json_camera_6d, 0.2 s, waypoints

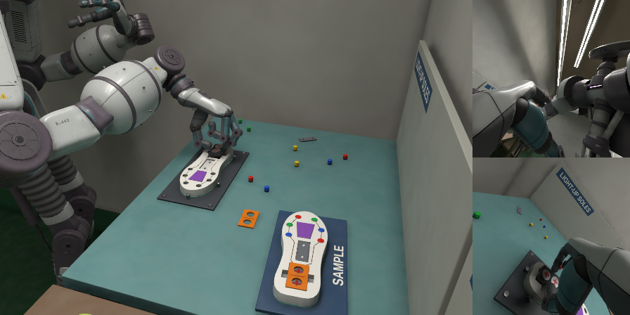R -50 -21 1046, 7 98 20, 95 -1 -31, 15, tips 25 33 134, 27 81 136, 9 56 78. L -440 -406 1104, -78 29 -56, -53 19 83, 119, tips 21 13 152, 30 -130 154, 6 -130 154. Base. Camera 525, 1 -88 -48
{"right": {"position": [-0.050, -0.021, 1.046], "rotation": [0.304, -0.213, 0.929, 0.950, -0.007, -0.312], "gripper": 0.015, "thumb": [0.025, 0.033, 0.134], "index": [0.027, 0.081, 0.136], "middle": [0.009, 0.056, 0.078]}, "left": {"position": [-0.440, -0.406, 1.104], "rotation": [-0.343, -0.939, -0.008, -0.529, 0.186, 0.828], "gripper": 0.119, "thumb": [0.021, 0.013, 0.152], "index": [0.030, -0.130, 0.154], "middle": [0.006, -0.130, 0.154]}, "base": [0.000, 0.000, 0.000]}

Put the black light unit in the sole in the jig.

{"right": {"position": [-0.050, -0.020, 1.048], "rotation": [0.304, -0.212, 0.929, 0.950, -0.008, -0.312], "gripper": 0.000, "thumb": [0.025, 0.040, 0.131], "index": [0.028, 0.073, 0.132], "middle": [0.009, 0.056, 0.078]}, "left": {"position": [-0.440, -0.406, 1.104], "rotation": [-0.343, -0.939, -0.008, -0.529, 0.186, 0.828], "gripper": 0.119, "thumb": [0.021, 0.013, 0.152], "index": [0.030, -0.130, 0.154], "middle": [0.006, -0.130, 0.154]}, "base": [0.000, 0.000, 0.000]}
